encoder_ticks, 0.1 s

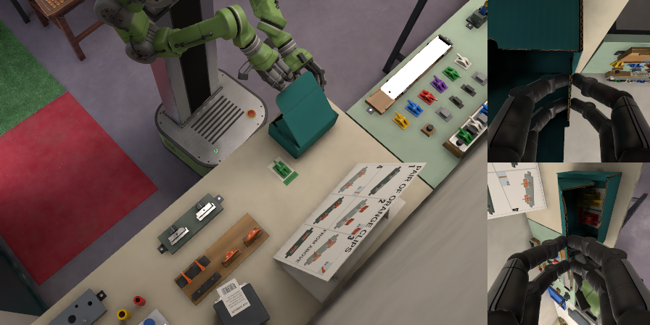R joints -30 -47 48 125 139 102 -3, 401 -57 215, 65 19 -74, -76 9 -64, 0, tips 18 -7 146, 18 6 146, -18 8 146, -18 -6 146. L joints -37 -32 20 114 130 61 113, 468 42 117, 85 -9 -51, 11 99 0, 0, tips 18 9 145, 18 -6 144, -18 -7 145, -18 8 145. Torso joints 745. Base. Camera 774 -694 1364, -24 29 -93, 76 65 1
1701,1513,2595,3471,3626,3209,2015,0,18,-7,146,18,6,146,-18,8,146,-18,-6,146,1624,1682,2281,3343,3523,2742,3332,0,18,9,145,18,-6,144,-18,-7,145,-18,8,145,745,0,0,2048

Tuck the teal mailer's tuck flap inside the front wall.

1706,1518,2590,3467,3633,3201,2016,0,18,-5,145,18,3,145,-18,4,145,-18,-2,145,1625,1682,2280,3342,3523,2740,3332,2,19,11,145,18,-8,144,-18,-9,145,-18,9,145,745,0,0,2048
